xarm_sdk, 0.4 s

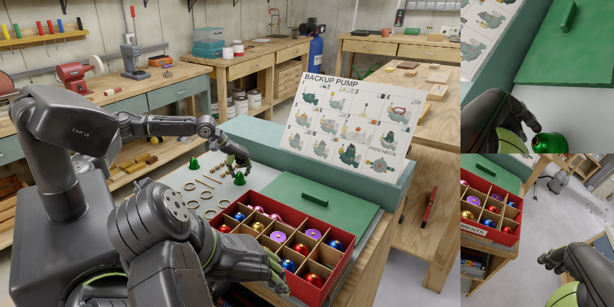R 218 -258 1125, 0 0 -100, 100 0 0, 96, tips 15 -12 123, 21 106 124, 4 106 125, -13 107 122, -28 104 102. L 556 307 910, 3 -1 -100, -92 40 -3, 17, tips 15 -25 124, 15 -70 125, 7 -43 74, -10 -41 66, -21 -39 59. Base. Camera 72 -526 1531, 41 77 -48, 87 -49 -3
right.set_servo_cartesian([217.7, -258.3, 1124.5, -179.9, 0.1, 90.0])
right.set_gripper_position(850)
right.move_thumb(14.9, -12.0, 123.1)
right.move_index(21.1, 105.7, 124.2)
right.move_middle(3.9, 106.3, 125.3)
right.move_ring(-12.5, 106.7, 121.6)
right.move_little(-28.2, 104.4, 102.2)
left.set_servo_cartesian([555.7, 307.0, 910.0, -178.2, 0.0, -113.6])
left.set_gripper_position(151)
left.move_thumb(15.2, -24.6, 124.4)
left.move_index(15.2, -69.9, 125.2)
left.move_middle(6.7, -43.5, 73.7)
left.move_ring(-9.9, -40.7, 65.7)
left.move_little(-21.2, -38.7, 59.3)
base.move(0.0, 0.0, 0.0)

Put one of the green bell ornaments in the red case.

right.set_servo_cartesian([217.6, -258.3, 1124.5, -180.0, 0.0, 90.0])
left.set_servo_cartesian([555.9, 307.1, 911.3, -178.2, 0.0, -113.6])
left.set_gripper_position(0)
left.move_thumb(15.3, -33.3, 123.2)
left.move_index(16.1, -61.4, 124.1)
left.move_middle(6.7, -43.5, 71.7)
left.move_ring(-9.9, -40.7, 63.7)
left.move_little(-20.7, -39.2, 57.3)
base.move(0.0, -0.2, 0.0)
